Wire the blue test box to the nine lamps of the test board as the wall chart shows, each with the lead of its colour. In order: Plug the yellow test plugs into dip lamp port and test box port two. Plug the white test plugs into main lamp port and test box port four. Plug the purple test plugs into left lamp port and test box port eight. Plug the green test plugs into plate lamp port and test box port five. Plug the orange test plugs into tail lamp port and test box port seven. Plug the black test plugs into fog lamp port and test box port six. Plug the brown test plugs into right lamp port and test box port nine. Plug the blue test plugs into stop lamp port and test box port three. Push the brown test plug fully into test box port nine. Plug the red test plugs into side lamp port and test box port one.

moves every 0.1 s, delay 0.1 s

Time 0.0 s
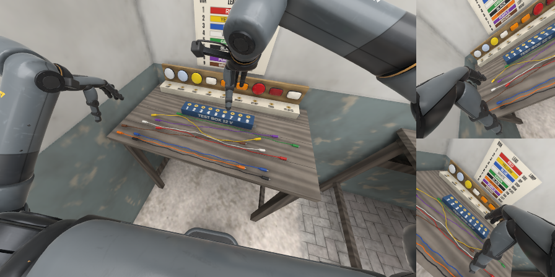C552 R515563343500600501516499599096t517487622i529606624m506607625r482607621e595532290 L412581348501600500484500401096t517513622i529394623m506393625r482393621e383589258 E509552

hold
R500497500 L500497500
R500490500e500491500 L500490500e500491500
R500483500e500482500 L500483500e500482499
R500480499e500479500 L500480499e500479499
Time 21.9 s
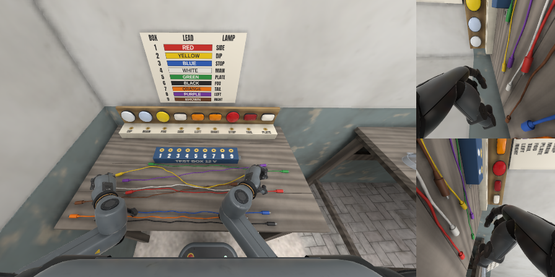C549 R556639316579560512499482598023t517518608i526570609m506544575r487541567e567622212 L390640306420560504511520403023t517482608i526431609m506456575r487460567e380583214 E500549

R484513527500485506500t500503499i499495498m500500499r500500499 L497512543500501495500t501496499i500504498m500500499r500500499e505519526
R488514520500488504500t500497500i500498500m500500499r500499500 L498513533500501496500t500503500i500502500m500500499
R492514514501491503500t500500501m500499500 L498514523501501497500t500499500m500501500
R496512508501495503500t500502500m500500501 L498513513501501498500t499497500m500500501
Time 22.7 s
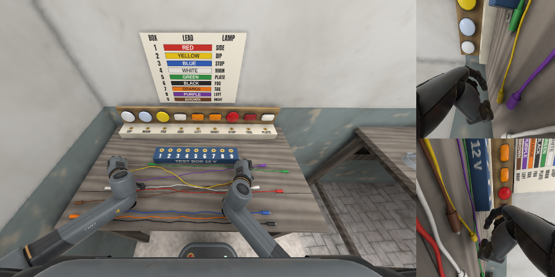C549 R547649331567567532475480595010t517527607i526564609m506544575r487540567e571622219 L389650330426567506510520402010t517473607i526436609m506456575r487460566e383595229 E500549

Ri501505502m500500501r500500501 Lt500503501m500500501r500500502
Lt500506503r500500502
Rt500497501
hold
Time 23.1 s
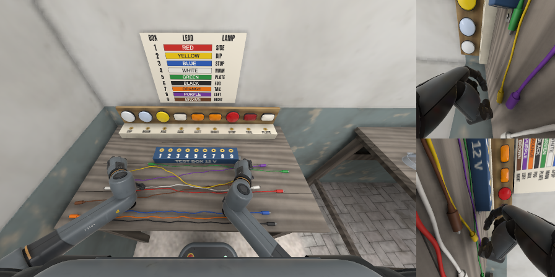C549 R547650331567567532475480595008t517529607i525563608m506544575r487540567e571622219 L389650330426567506510520402009t518472607i526436608m506456575r487460567e383595228 E500549

hold
R499502498t500501500i500499500 L501502499t499502500i500498501
R499505496t501507498i500494498m500500498r500500498 L502506499499501500500
R498507494500500501500t500502499i500498499m500500499r500500499 L503510498i500498500
R498509494t501508497i500493497m500500498r500500498 L504512498500501499500t500501500
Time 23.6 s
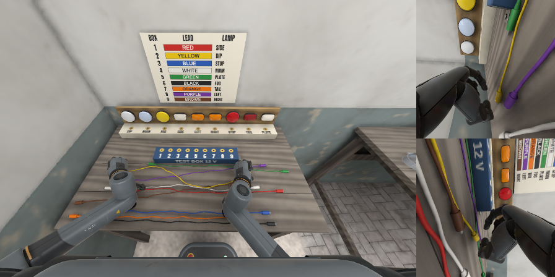C549 R547651330567567532475480595007t518529607i525563608m506544575r487540566e571622218 L389651329426567506509519402013t517474608i526434609m506456575r487460567e384595228 E500549

R499511496t499498501i500500501m500500501r500500501 L504512498500501499500
R500511498t500503499i500496499m500500499r500500499 L502512498
R500509500t499496502i500504502m500500502r500500502 L500510500
R500507501m500500501r500500501 L500508500
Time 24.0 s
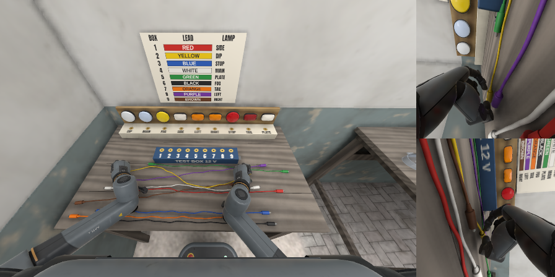C549 R546655328567567532475480595002t518533606i525559607m506544574r487540566e572622217 L391656329426567506509519402014t517475608i526433609m506456575r487460567e385597228 E500549

R500505501 L500505500
R500503500 L500504500t501500500
hold
Ri500502502
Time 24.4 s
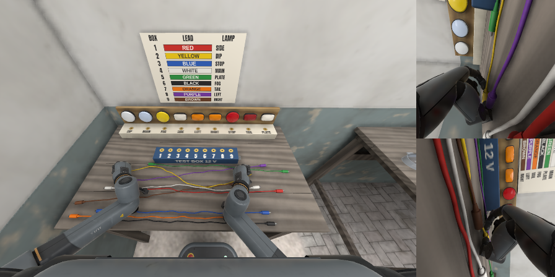C549 R546657329567567532475480595005t517531607i525562608m506544575r487540566e572622218 L391658329426567507509519402013t516474607i526433609m506456575r487460567e386598229 E500549

hold
Rt500498501 Lt503501501
Rt501503500i500499501 Lt502498501i500502501
Rt501505500i500496501 Lt502496500i500505500
hold
Rt500504500i500495500 Lt501496500i499505500
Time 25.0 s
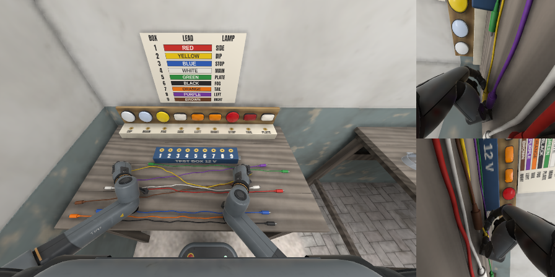C549 R546657329566567533475479594002t518533607i525560609m506544575r487540566e572622218 L391658329426567507508519402011t516472607i526435609m506456575r487460567e386598229 E500549

Ri500495500 Li500505500
Rt500500499i500498499
Rt501506496i499493496m500500498r500500498 Lt500498500i499505500
Rt502511494i499488493m500500497r500500497 Li499505500
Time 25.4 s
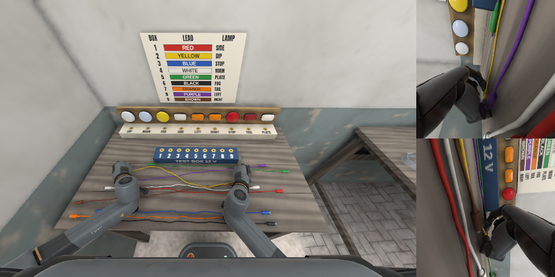C549 R546656329566567533475479594000t517535607i525559609m506544575r487540566e572622218 L391658329426567507508519402006t517469608i525438609m506456575r487460567e386598229 E500549

Rt502513493i499486492 Lt500498500i499505500
Rt503514493m500500497r500500497 Lt500497500i499505500
Ri499485492m500500497r500500497 Lt501499499i500503499
Rm500500497 Lt502493496i500508495m500500497r500500498
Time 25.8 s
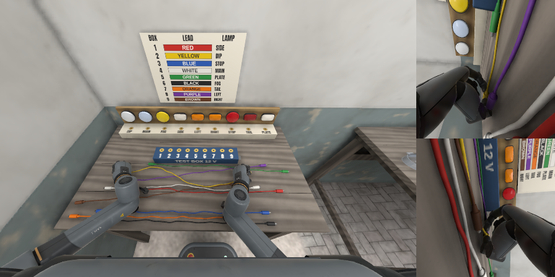C549 R546657329566567533475479595000t516535607i525559608m506544571r487540563e572622218 L391658329426567507508520402003t517468608i525440609m506456575r487460567e386598229 E500549

Rm500500497r500500497 Lt502488493i499512492r500500497
Lt502487493i499513492m500500497r500500497
Rm500500497r500501497 Lt503486494i499513494m500500497r500500497
Lm500500497r500500497
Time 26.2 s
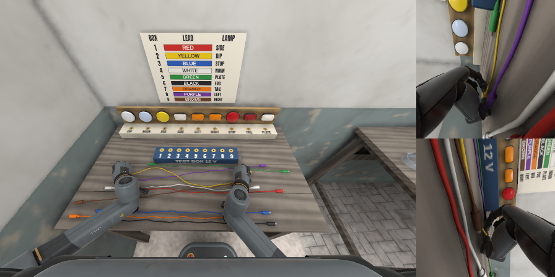C549 R546656329566567533475479595000t516535607i525559609m506544568r487540559e572622218 L391658329426567507509519402001t516466606i525442607m506456572r487460564e386598229 E500549

Rm500500497r500501498 Lm500500497r500500497
Lt504487493m500500497r500500497
R501503499 L500502499
R500501499m500501499r500501499 L500500499m500500497r500499497
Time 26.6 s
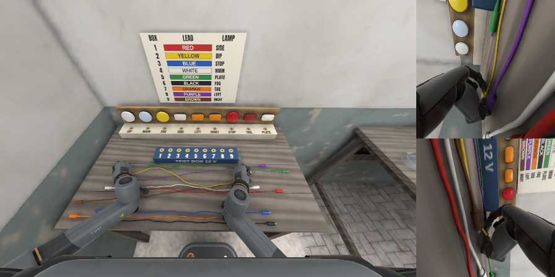C549 R546657329566567533475479595000t516535607i525559609m506544564r487541557e572622218 L391658329426567507509519402000t516466607i525442608m506456568r487460560e386598229 E500549

R500497499 L500497499
R499492498 L501491500m500500497
R499487499t504513493i499487492r500501500 L502486501t503490495i499510495r500499499e495494502
R498485499t504508496i499491495m500500499 L503485500t503495497i500506497m500499498r500499499
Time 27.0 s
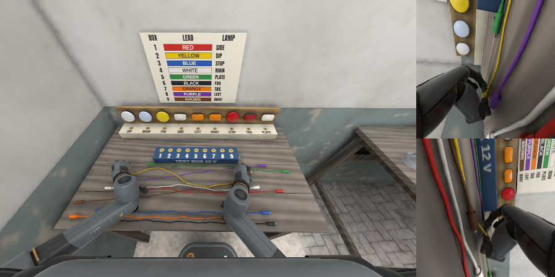C549 R546654328566568532475480595000t516535608i525558609m506545564r486542556e571622217 L391656329426567507508519402000t516466607i525442609m506456565r487459558e385597228 E500549

R498485499t504506497i500493496 L503485501r500499499
R498487499 L502487501r500499499
R499491500 L501491500
R499495500 L501496500
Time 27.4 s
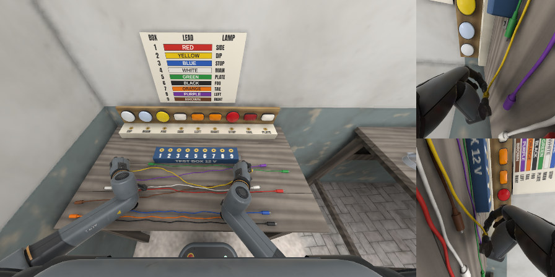C549 R545648328566568532475480595001t518534608i525558609m506545563r486543557e570622217 L392650329426567506509519402002t516467607i525443608m506455563r486457556e384595228 E500549

hold
hold
L500500500
R500501500
R501504500
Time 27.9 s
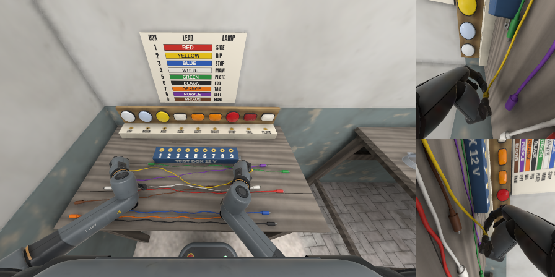C549 R545647328567568532475480595001t518534608i525558609m506545563r486543557e570622217 L392649329426567506509519402002t517467607i525443608m506455563r486457556e384595228 E500549

R502508500
R503513501
R503516501e505499503
R502515501
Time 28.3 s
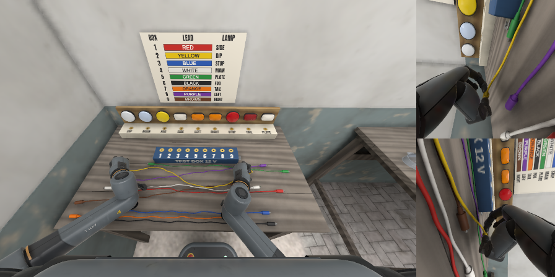C549 R546652328567567532475480595001t518534608i525558609m506545563r486543557e571622217 L392649329426567506509519402002t517467607i525443608m506455563r486457556e384595228 E500549

R502513501
R501510500
R500506500
hold
